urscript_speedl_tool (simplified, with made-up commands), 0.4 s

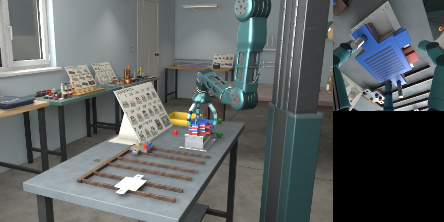R 175 394 1525, 0 100 0, 10 0 -99, 127, tips 0 -72 152, 62 36 152, -62 36 152. Base. Camera 1316, 0 22 98, 100 -1 0

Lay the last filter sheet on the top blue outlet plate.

speedl(in_tool([-0.041, 0.054, -0.055, 0.00, 0.00, -0.13]), a=5)
rq_move(35)
set_thumb([0.000, 0.000, 0.000])
set_index([0.000, 0.000, 0.000])
set_middle([0.000, 0.000, 0.000])
set_base([0.000, 0.000, 0.000])
